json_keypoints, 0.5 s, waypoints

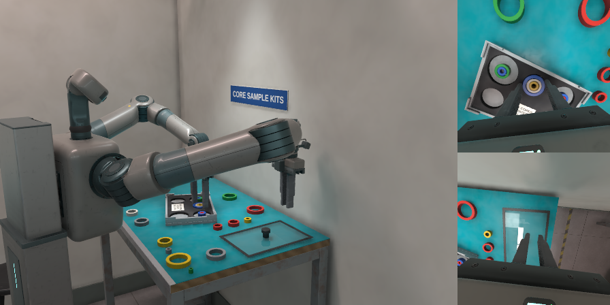R 600 -389 129, 0 0 -100, -26 -96 0, 22. L 539 26 34, 0 0 -100, 2 -100 0, 59. Camera -435 -1243 612, 65 73 -22, 74 -67 -1
{"right": {"points": [599.9, -388.7, 248.6, 605.9, -368.5, 128.6, 594.7, -409.1, 128.6]}, "left": {"points": [538.5, 25.8, 154.1, 539.3, -14.0, 34.1, 537.9, 65.2, 34.0]}}

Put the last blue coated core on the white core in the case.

{"right": {"points": [599.5, -388.0, 249.0, 605.8, -368.3, 129.0, 594.7, -408.9, 129.1]}, "left": {"points": [538.6, 26.0, 153.9, 539.6, -21.5, 34.0, 537.8, 72.7, 33.7]}}
